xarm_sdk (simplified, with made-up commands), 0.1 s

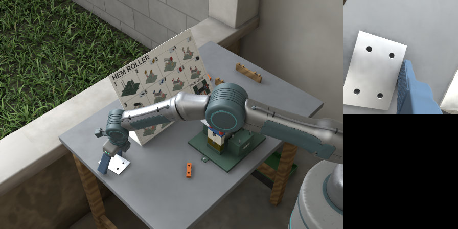R 715 420 17, 32 -5 -95, 29 -95 14, 80. Base. Camera -177 817 1189, 56 -42 -72, -62 -78 -3
arm.set_servo_cartesian([715.4, 419.9, 17.3, 171.3, -16.9, 19.7])
arm.set_gripper_position(757)
base.move(0.0, 0.0, 0.0)

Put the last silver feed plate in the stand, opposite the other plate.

arm.set_servo_cartesian([715.0, 419.9, 16.3, 171.4, -17.0, 19.6])
arm.set_gripper_position(380)
base.move(-0.1, -0.1, 0.0)
